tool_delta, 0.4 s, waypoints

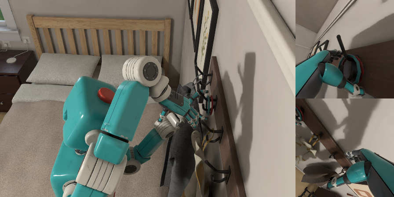R 66 471 455, 0 100 0, 100 0 -6, 63, tips 10 -8 81, 14 69 82, 3 70 83, -8 70 80, -19 69 68. L 199 651 700, 100 -2 -4, -2 69 -72, 63, tips 10 14 78, 14 -76 78, 3 -77 80, -8 -77 76, -18 -74 63. Camera 2312, 0 66 75, 100 0 0

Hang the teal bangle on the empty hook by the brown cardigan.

R501499500500500500500 L499499506t500500500i500500499m500500500r500500500l500500500
